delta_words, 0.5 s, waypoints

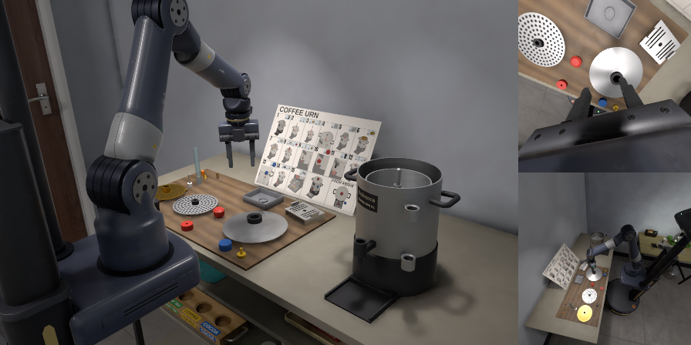R -78 480 1264, 0 100 0, 100 0 1, 52. Base. Camera 1460, -2 38 93, 100 6 0

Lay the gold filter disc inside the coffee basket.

R left 146 down 55 away 119 tipaway 0 B500500500
